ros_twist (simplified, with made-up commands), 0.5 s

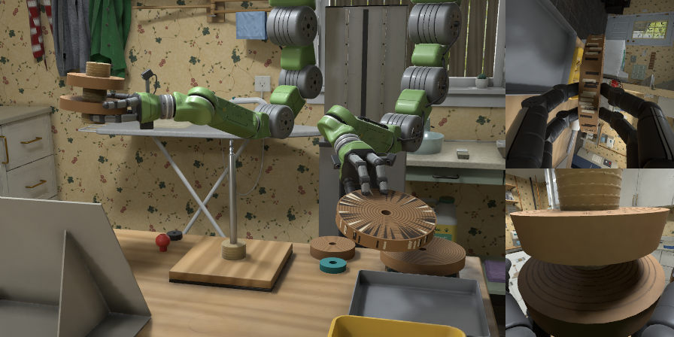R 587 -566 1198, 59 -81 5, -81 -59 0, 126, tips 18 -99 131, 18 103 128, -18 33 150, -18 -31 150. L 724 78 1059, 85 36 -39, 36 17 92, 18, tips 19 18 146, 18 -16 145, -18 -16 145, -18 18 146. Base. Camera 1856 139 1391, -94 -25 -24, -25 97 -2

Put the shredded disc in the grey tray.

right_twist: {linear: {x: 0.001, y: 0.000, z: 0.000}, angular: {x: 0.00, y: 0.00, z: 0.00}}
right_gripper: {position: 0.126}
right_thumb: {thumb_x: 0.000, thumb_y: 0.000, thumb_z: 0.000}
right_index: {index_x: 0.000, index_y: 0.000, index_z: 0.000}
right_middle: {middle_x: 0.000, middle_y: 0.000, middle_z: 0.000}
right_ring: {ring_x: 0.000, ring_y: 0.000, ring_z: 0.000}
left_twist: {linear: {x: 0.066, y: 0.126, z: -0.115}, angular: {x: -0.04, y: 0.12, z: 0.28}}
left_gripper: {position: 0.003}
left_thumb: {thumb_x: 0.000, thumb_y: 0.000, thumb_z: 0.000}
left_index: {index_x: 0.000, index_y: 0.000, index_z: 0.000}
left_middle: {middle_x: 0.000, middle_y: 0.000, middle_z: 0.000}
left_ring: {ring_x: 0.000, ring_y: 0.000, ring_z: 0.000}
cmd_vel: {linear: {x: 0.000, y: 0.000}, angular: {z: 0.000}}
